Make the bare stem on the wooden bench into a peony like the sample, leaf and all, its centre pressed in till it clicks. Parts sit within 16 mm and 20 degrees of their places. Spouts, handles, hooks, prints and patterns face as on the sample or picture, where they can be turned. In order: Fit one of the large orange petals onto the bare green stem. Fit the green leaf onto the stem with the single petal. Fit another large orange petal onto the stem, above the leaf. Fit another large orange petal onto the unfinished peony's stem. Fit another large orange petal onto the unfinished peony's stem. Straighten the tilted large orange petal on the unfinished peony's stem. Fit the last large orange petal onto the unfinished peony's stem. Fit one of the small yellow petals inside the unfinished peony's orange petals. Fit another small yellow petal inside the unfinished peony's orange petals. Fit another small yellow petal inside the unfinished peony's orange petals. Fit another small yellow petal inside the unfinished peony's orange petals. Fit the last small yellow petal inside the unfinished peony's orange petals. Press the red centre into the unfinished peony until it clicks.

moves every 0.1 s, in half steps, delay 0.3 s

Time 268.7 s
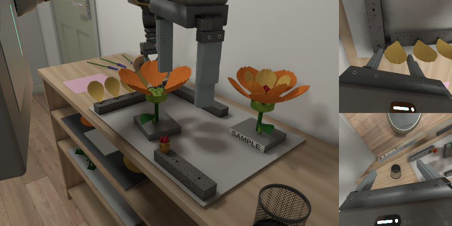C528 R502534334500600500462500593110e509456271 L486600522508598480408500462065e429507507

hold
L500500500500500500497
hold
L500500500500500500497
L500498500
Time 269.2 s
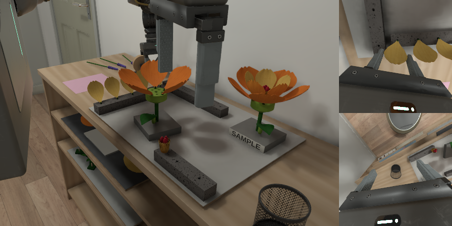C528 R502534334500600500462500593110e509456271 L486600522508598480408500462060e429507507

L498496501
L498496501500500500497
L500496500
hold
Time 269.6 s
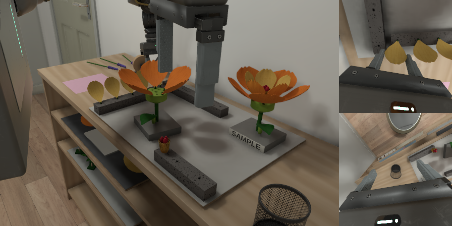C528 R503534334500600500462500593110e509456271 L486600522508598480408500462057e429507507

L500498500500500500497
hold
hold
L499500498500500500497
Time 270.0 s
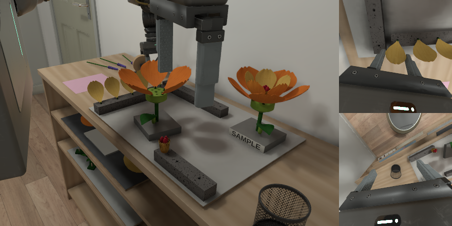C528 R502534334500600500462500593110e509456271 L486599522509598480408500462053e429506507

hold
hold
L500498500500500500497
hold
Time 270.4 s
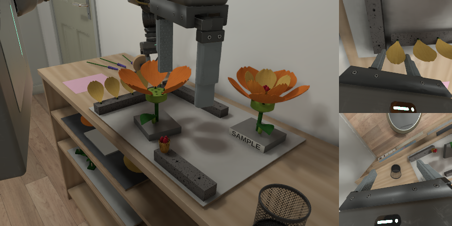C528 R503534334500600500462500593110e509456271 L486599522509598480408500462049e428506507

hold
hold
L500500500500500500497
L500500500500500500509
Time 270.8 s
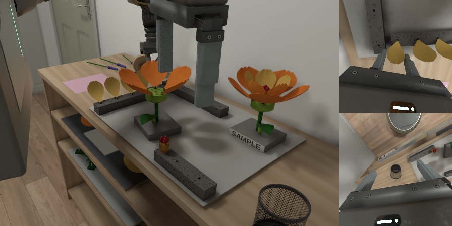C528 R502534334500600500462500593110e509456271 L486599522509598480408500462047e428506507

L500500500500500500497
hold
hold
hold
hold
